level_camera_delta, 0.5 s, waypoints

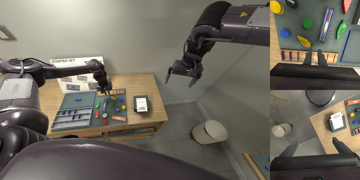R 228 366 323, 0 100 0, -97 0 23, 110. L -231 639 443, 0 100 0, -99 0 -11, 16. Base. Camera 1553, 0 80 60, 100 0 0

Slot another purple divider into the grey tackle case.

R500500500500500500500 L560510557501500500500 B500500500
